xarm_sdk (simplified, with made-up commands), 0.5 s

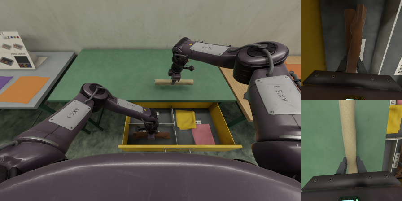R 658 -163 956, 16 0 -99, -99 1 -16, 28. L 336 -4 717, 0 0 -100, 100 -1 0, 27. Base. Head 0 56. Camera 130 -1 1494, 55 0 -83, 0 -100 0
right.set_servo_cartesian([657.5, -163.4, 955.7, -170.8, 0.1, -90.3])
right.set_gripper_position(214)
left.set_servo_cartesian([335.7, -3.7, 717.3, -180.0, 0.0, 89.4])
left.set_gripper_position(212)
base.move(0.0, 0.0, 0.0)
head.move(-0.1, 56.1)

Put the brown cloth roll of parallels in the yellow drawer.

right.set_servo_cartesian([657.0, -163.2, 958.0, -170.7, -0.1, -90.3])
right.set_gripper_position(140)
left.set_servo_cartesian([336.5, -3.0, 714.6, -180.0, 0.0, 89.4])
left.set_gripper_position(136)
